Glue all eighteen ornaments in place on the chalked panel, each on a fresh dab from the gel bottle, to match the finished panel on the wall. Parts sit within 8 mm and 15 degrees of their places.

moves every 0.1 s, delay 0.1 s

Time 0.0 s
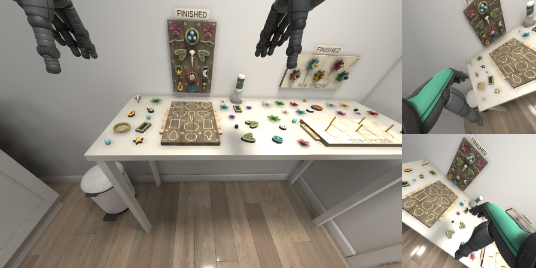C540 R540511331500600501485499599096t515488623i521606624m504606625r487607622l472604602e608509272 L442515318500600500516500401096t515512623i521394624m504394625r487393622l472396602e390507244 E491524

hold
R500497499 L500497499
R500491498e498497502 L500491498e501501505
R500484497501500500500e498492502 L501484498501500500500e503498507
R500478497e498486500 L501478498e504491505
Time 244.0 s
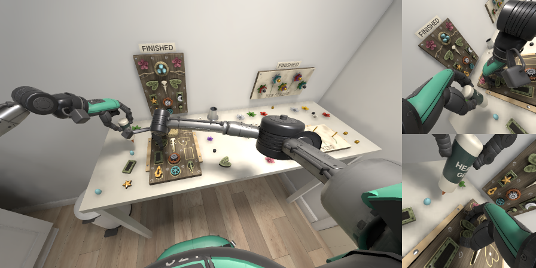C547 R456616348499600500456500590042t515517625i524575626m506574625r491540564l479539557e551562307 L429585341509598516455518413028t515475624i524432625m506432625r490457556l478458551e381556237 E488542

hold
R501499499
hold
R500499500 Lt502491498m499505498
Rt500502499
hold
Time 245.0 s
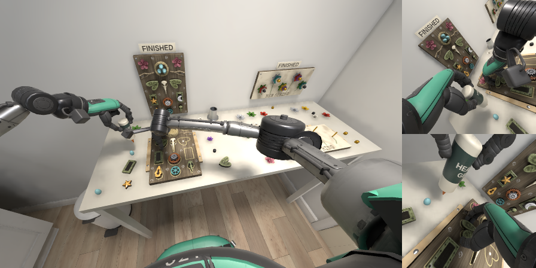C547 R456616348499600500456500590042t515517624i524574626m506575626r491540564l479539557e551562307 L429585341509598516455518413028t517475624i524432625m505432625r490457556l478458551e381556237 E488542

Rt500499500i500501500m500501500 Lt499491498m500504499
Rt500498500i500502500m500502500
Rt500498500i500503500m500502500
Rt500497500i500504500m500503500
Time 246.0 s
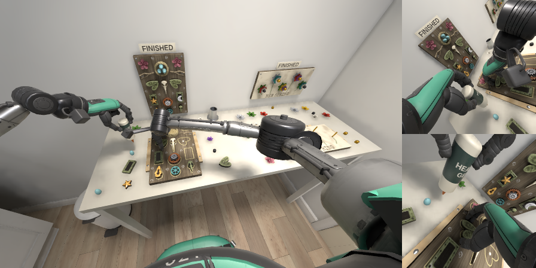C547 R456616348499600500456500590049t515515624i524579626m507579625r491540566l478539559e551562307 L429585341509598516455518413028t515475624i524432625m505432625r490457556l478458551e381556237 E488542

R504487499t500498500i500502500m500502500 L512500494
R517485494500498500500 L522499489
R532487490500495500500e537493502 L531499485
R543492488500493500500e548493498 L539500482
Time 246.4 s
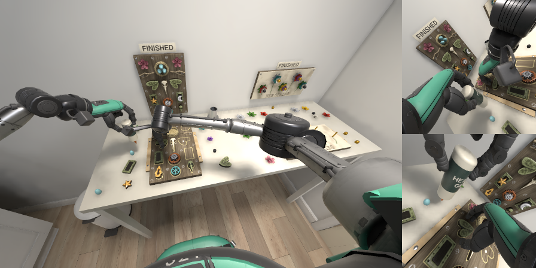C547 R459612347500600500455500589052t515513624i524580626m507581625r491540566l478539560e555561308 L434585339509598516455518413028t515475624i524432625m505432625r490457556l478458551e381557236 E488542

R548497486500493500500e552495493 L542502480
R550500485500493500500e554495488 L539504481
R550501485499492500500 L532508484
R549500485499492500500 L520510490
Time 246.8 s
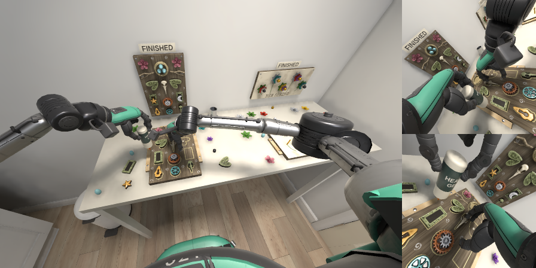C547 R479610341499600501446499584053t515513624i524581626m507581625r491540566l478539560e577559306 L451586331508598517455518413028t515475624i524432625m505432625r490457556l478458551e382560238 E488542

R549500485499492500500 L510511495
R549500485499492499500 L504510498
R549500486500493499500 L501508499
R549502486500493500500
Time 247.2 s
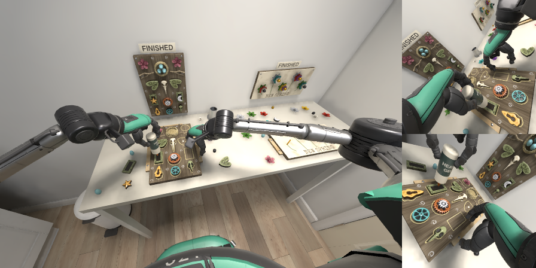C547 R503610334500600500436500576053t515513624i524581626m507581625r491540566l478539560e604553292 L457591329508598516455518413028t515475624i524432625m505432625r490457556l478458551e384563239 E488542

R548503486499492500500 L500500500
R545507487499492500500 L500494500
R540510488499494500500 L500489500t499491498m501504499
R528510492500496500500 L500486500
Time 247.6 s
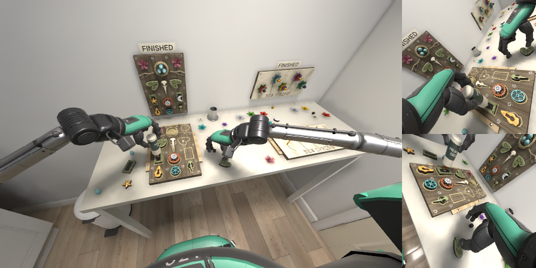C547 R521612329500600500428500569053t515513624i524581626m507581625r491540566l478539560e616547279 L457591329508598516455518413028t515475624i524432625m505432625r490457556l478458551e384563239 E488542

R515509495500497500500 L500487500
R507506498 L499492500
L500497500
L500499500
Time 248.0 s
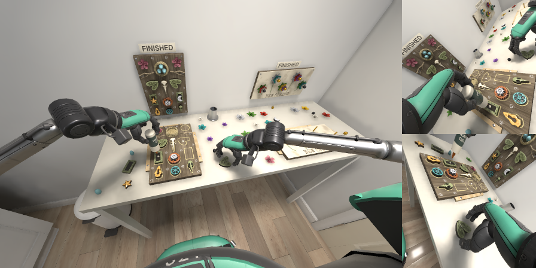C547 R530616327500600500425499566053t515513624i524581626m507581625r491540566l478539560e620544272 L457586329508598516455518413028t514475624i524432625m506431625r490457556l478458551e384561240 E488542

hold
hold
R499501501500495500500
R498504502500491500500
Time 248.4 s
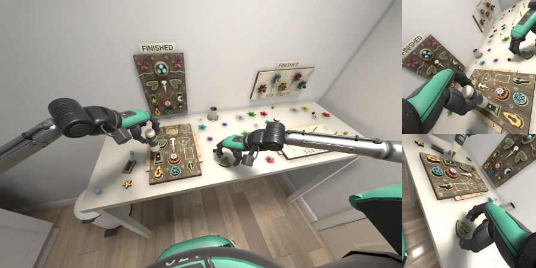C547 R530616327500600500424500565053t515513624i524581626m507581625r491540566l478539560e620544273 L457586329508598516455518413028t514475624i524432625m506431625r490457556l478458551e384561240 E488542

R498509501500493500500
R499513500
R500511500
R500507500
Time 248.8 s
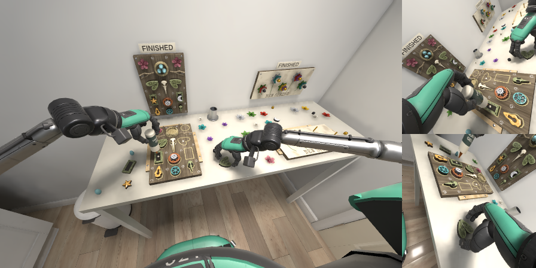C547 R529619327500600500419500559053t515513624i524581626m507581625r491540566l478539560e619545274 L457586329508598516455518413028t514475624i524432625m506431625r490457556l478458551e384561240 E488542

Lt501491498
hold
hold
Rt500506500i500494500m500494500
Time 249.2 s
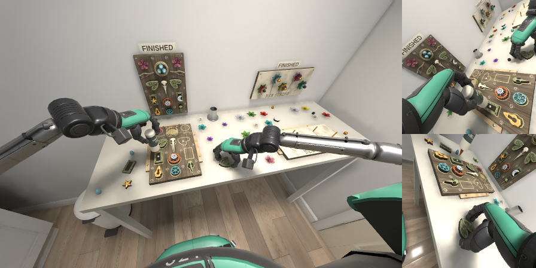C547 R529621327500600500419500559053t515513624i524581626m506581625r491540566l478539560e619546274 L457586329508598516455518413028t515475624i524432625m506431625r490457556l478458551e384561240 E488542

Rt500512500i500489500m500489500
Rt500512500i500488500m500488500
Rt501502499i499498499m500500499r500500499
Rt501503499m500502499r500500497l501500498
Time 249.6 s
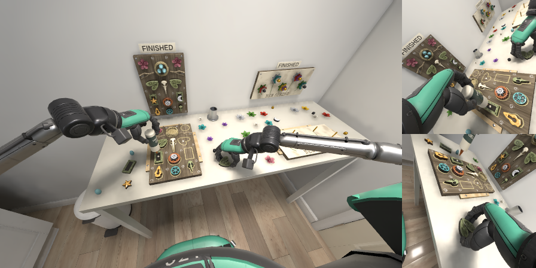C547 R529621327500600500419500559041t514518625i525574626m507574626r491540566l478539560e619546274 L457586329508598516455518413028t515475624i524432625m506431625r490457556l478458551e384561240 E488542

hold
Rt501506500i500497500m500498500r500500497l500500497
Rt501505500
hold
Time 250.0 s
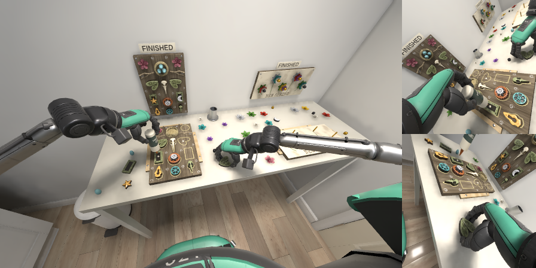C547 R529621327500600500419500559042t515518624i524575626m507575625r491540563l479539557e619546274 L457586329508598516455518413028t515475624i524432625m506431625r490457556l478458551e384561240 E488542

Rr499501498l500501498 Lt502491498m500505498
hold
hold
R500494500 L495499499
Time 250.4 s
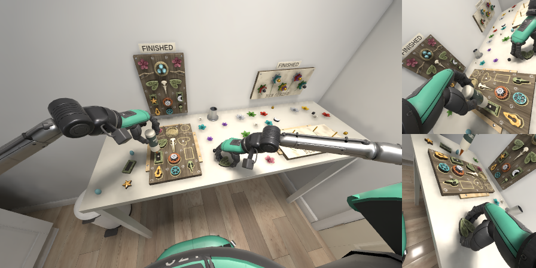C547 R529621327500600500419500559042t515518625i524575626m507575625r490541561l478540555e619546274 L457586329508598516455518413028t516475624i524432625m506432625r490457556l478458551e384561240 E488542

R498487501500501500500 L488498497
R490480505500505500500 L476498495
R481478511500509500500e491500516 L466498493
R472485516500513500500 L462498492
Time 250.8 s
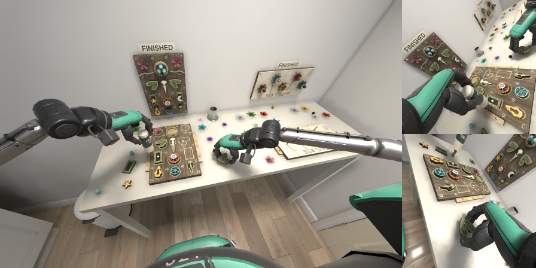C547 R525614330500600500424500565042t515518625i524575626m507575625r490541560l478540555e617546277 L447585327508598517455518413028t516475624i524432625m506432625r490457556l478458551e380557232 E488542

R466493520500516500500 L464498492
R463497521500517500500 L473498495
R463498521500517499500 L484498497
R464499521501518499500 L493498499t499491498m500504499
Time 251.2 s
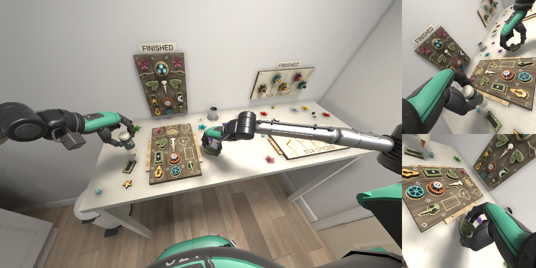C547 R511612337499600499439500580042t515518625i524575626m507574625r490541560l478540555e609551288 L436585324509598517455519413028t516475624i524432625m506432625r490457556l478458551e377551224 E488542

R464500521501518500500 L498499499
R464500520501517500500
R464500520501517500500e455509523
R465499520501516500500t499505499 L500500500
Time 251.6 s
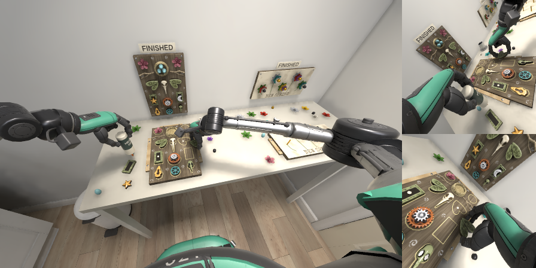C547 R495612346500600500463500593042t515518625i524575626m507574625r490541560l478540555e590558300 L435585324508598516455518413028t515475624i524432625m506432625r490457556l478458551e376550223 E488542

R469500517500514500500
R478499513500510500500
R487500507501507500500
R494500503
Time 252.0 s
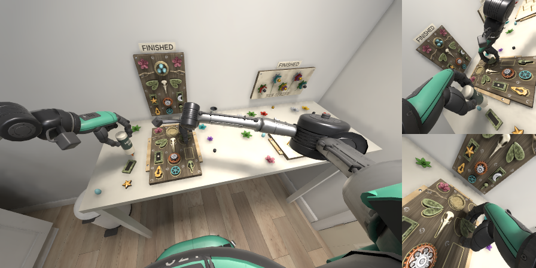C547 R483612353499600500482500598041t514518624i524575626m507575625r490541560l478540555e571560306 L435585324508598516455518413028t515475624i524432625m506432625r490457556l478458551e376550223 E488542

hold
hold
Rt502505499
hold
hold
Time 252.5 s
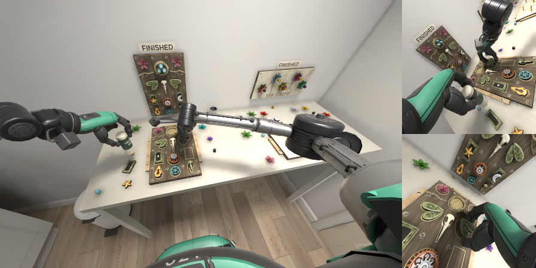C547 R482612353499600500482499598041t514518624i524575626m507575625r490541560l478540555e571560307 L435585324508598516455518413028t515475624i524432625m506432625r490457556l478458551e376550223 E488542

R500501500500496500500t500504500
R500504500500493500500t500503500m500499499r500500501l501499501
R500508500i500498499
R500511500t500503500r500500502
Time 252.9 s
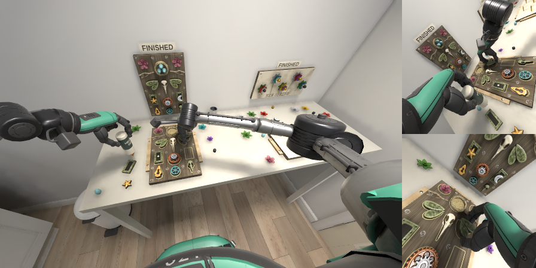C547 R482613353499600500477499597042t515518624i524575626m507574625r490541561l478540555e572561306 L435585324508598516455518413028t515475624i524432625m506432625r490457556l478458551e376550223 E488542

R499509500l500500501
R500506500
Rm500500501r500500501l500500501
hold
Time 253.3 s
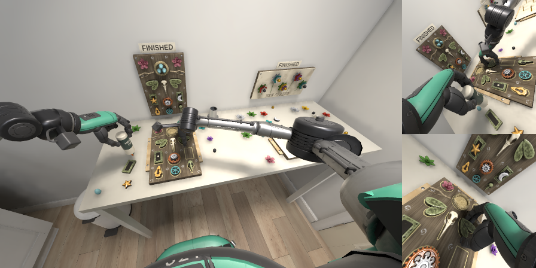C547 R482616354499600500476499597042t514517624i524575625m507574625r490541562l478540556e571562306 L435585324508598516455518413028t515475624i524432625m506432625r490457556l478458551e376550223 E488542

Rt501502500r500500501
Rl501500501
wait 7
R500500500
Lt501491498
hold
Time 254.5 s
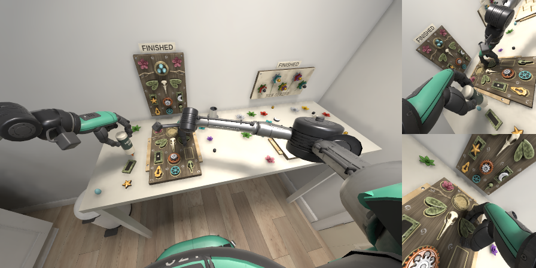C547 R482616354499600500476499597042t515517625i524575625m507574625r490541564l479540558e571562306 L435585324508598516455518413028t515475624i524432625m506432625r490457556l478458551e376550223 E488542

hold
hold
R501500500
hold
hold
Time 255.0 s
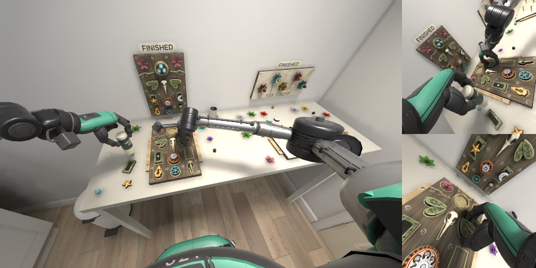C547 R482616354499600500476499597042t515517625i524575625m507574625r490541564l479540558e571562306 L435585324508598516455518413028t515475624i524432625m506432625r490457556l478458551e376550223 E488542

hold
hold
R500499499
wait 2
Rt499502499
R500499500
hold
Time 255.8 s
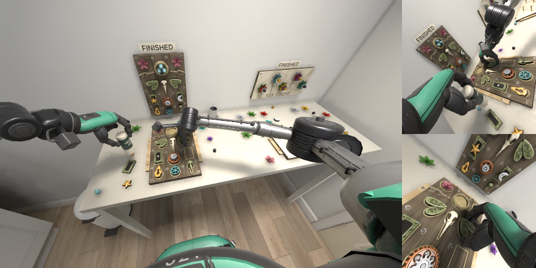C547 R482616353499600500476499597043t515517624i524575625m507575626r490541564l479540558e571562306 L435585324508598516455518413028t515475624i524432625m506432625r490457556l478458551e376550223 E488542

Rt500502500
hold
hold
Rt500501500i500499500
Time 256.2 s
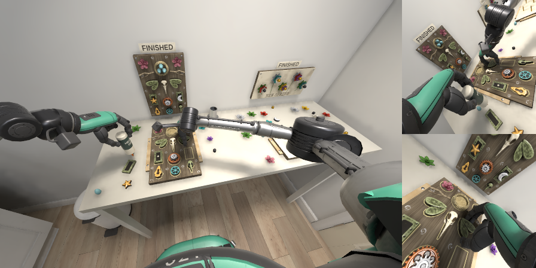C547 R482616353499600500476499597043t514517624i524575625m507575626r490541564l479540558e571562306 L435585324508598516455518413028t515475624i524432625m506432625r490457556l478458551e376550223 E488542

Rt500500499i500501500
Rt500499500m500501500
Rt500498500i500502500m500502500
Rt500498500i500502500m500503500
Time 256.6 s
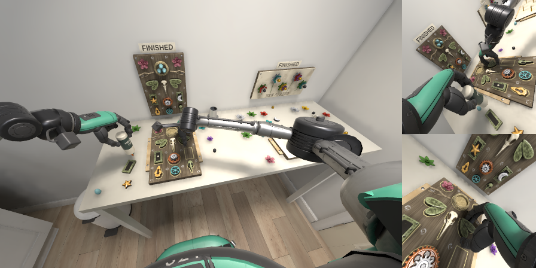C547 R482616353499600500476499597044t514516624i524576625m507575626r490541564l479540558e571562306 L435585324508598516455518413028t515475624i524432625m506432625r490457556l478458551e376550223 E488542

Ri500502500m500503500r500500501
Rl500500501
Rt501500500r500500502
Ri499501500l500500501
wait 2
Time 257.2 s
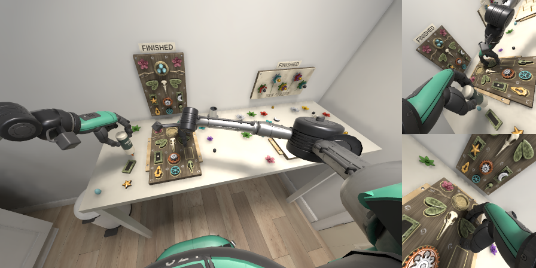C547 R482616353499600500476499597049t515515624i524578625m507579626r490541566l479539559e571562306 L435585324508598516455518413028t515475624i524432625m506432625r490457556l478458551e376550223 E488542

R500492500500499500500
R500484499500498500500t500503501i500498501m500496500
R497481493500493500500t500505501i500495501m500494500e504489503
R494482486500487500500t500505500i500495500m500494500
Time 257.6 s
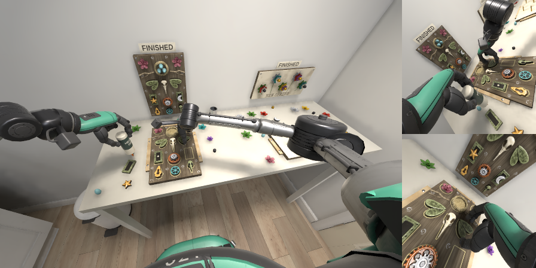C547 R482612353499600500474500597046t515516624i523578626m507576626r490541566l479540559e572561306 L435585324508598516455518413028t515475624i524432625m506432625r490457556l478458551e376550223 E488542

R492488481500484500500t500505500i500494500m500495500
R491494480499482500500t500501500i500498500m500499500
R490497480499481500500t500501500i500498500m500499500
R490498480500481500500t500502500i500498500
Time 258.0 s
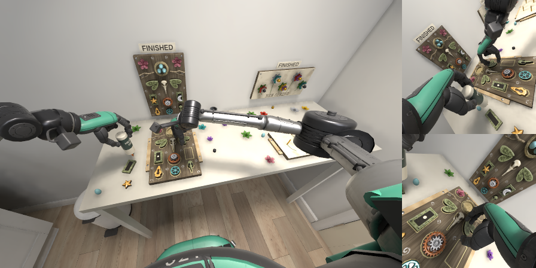C547 R478607345500600500450500587036t515521625i523572626m507571626r490541566l479540559e575558306 L435585324508598516455518413028t515475624i524432625m506432625r490457556l478458551e376550223 E488542

R491499480500481500500t500501500m500498500
R491499480500481501500t500501500r500500499
R490499480500481501500t500501500m500500499r500499500e503496500
R490500480499481500500
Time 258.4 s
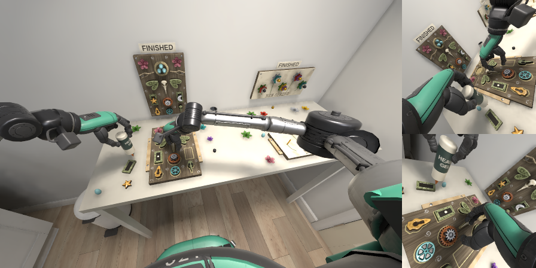C547 R474607336500600500428500569033t515522625i523570626m507570626r490541565l479539559e577558306 L435585324508598516455518413028t515475624i524432625m506432625r490457556l478458551e376550223 E488542

R491499480499481500500t500501500m500501500r500500501
R491500479500481501500
R491499480500481501500
R491499480500481500500
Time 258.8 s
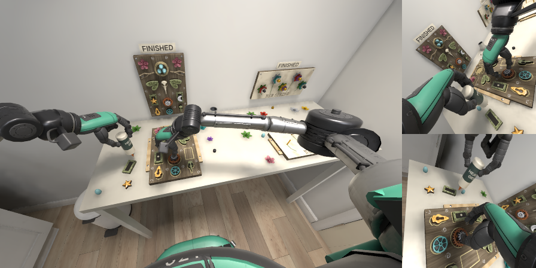C547 R470607327500600500411500545032t515523625i523570626m507571625r490540566l479540559e577557306 L435585324508598516455518413028t515475624i524432625m506432625r490457556l478458551e376550223 E488542

R490500480500481500500
R490502480499482500500
R491504482499482500500
R492506482500481501500e492499503
